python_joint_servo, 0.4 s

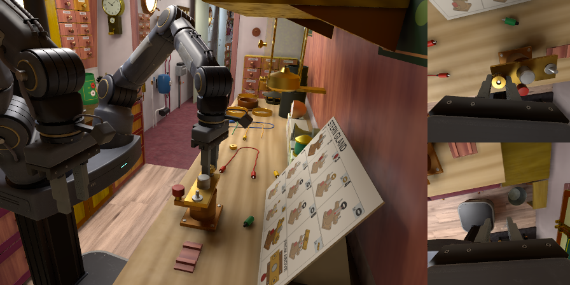R joints -39 10 -53 111 -14 59 -10, 372 -315 155, -1 0 -100, 6 -100 0, 33. L joints -20 51 14 75 -30 69 38, 515 -17 111, 0 0 -100, -12 -99 0, 28. Torso joints 543. Base. Camera 750 -629 453, -32 87 -38, 93 36 4
right.servo_j([-0.676, 0.171, -0.924, 1.935, -0.239, 1.036, -0.183])
right.gripper.move(0.033)
left.servo_j([-0.354, 0.886, 0.247, 1.306, -0.529, 1.208, 0.659])
left.gripper.move(0.028)
torso.move(0.543)
base.move(0.000, 0.000, 0.000)

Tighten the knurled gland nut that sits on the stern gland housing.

right.servo_j([-0.677, 0.170, -0.924, 1.936, -0.240, 1.036, -0.181])
left.servo_j([-0.258, 0.913, 0.416, 1.303, -0.654, 1.263, -0.133])
left.gripper.move(0.024)
